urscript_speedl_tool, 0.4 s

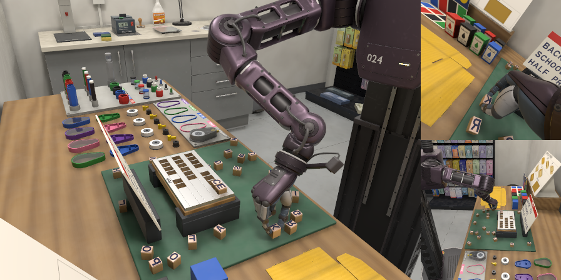R 126 453 501, 8 99 -15, -88 0 -47, 7, tips 13 25 104, 13 52 106, 5 37 55, -8 33 50, -18 34 45. Base. Camera 491, 0 46 89, 100 0 0

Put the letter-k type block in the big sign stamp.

speedl(in_tool([-0.058, 0.047, -0.126, 0.09, -0.11, 0.04]), a=5)
rq_move(255)
set_thumb([0.000, 0.000, 0.000])
set_index([0.000, 0.000, 0.000])
set_middle([0.000, 0.003, -0.005])
set_ring([-0.002, 0.002, -0.003])
set_little([-0.001, 0.004, -0.004])
set_base([0.000, 0.000, 0.000])
